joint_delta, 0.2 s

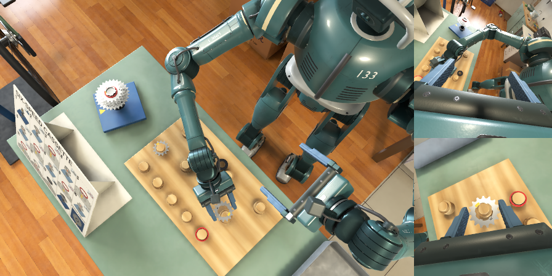R joints 61 32 -72 89 -102 51 -19, 543 -26 95, 26 61 -75, 92 -40 -1, 61. L joints 84 28 -45 84 -56 91 -20, 443 33 449, -26 -81 -53, -95 11 30, 110. Torso joints 427. Base. Camera 665 -16 1084, -27 -18 -95, -61 80 2

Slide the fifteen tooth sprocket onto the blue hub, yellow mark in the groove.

R501565507591421502657489
